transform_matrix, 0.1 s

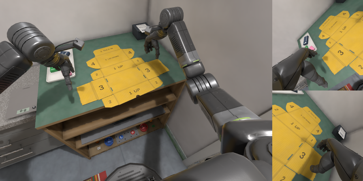R 624 -313 946, -15 -7 -99, 96 24 -16, 69, tips 15 6 125, 21 90 125, 4 92 125, -12 89 122, -27 92 108. L 524 103 986, -13 2 -99, -99 1 13, 96, tips 15 12 123, 21 -106 124, 4 -106 125, -13 -107 122, -28 -104 102. Base. Head -19 49. Camera 96 -33 1368, 58 -21 -79, -32 -95 1
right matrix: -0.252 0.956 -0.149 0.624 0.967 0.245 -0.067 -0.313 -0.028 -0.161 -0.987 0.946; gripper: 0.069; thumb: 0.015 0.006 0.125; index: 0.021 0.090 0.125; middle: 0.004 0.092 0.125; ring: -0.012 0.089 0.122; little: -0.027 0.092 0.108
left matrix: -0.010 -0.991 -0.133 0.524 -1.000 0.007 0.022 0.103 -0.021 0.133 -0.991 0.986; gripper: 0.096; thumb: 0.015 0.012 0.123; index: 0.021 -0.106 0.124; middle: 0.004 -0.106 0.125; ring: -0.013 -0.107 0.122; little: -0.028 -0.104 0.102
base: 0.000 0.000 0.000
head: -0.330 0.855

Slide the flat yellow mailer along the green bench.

right matrix: -0.322 0.931 -0.174 0.658 0.946 0.310 -0.095 -0.327 -0.034 -0.195 -0.980 0.929; gripper: 0.064; thumb: 0.015 0.007 0.124; index: 0.021 0.085 0.125; middle: 0.004 0.087 0.125; ring: -0.012 0.086 0.122; little: -0.028 0.089 0.109
left matrix: -0.009 -0.987 -0.158 0.547 -1.000 0.005 0.031 0.085 -0.030 0.158 -0.987 0.963
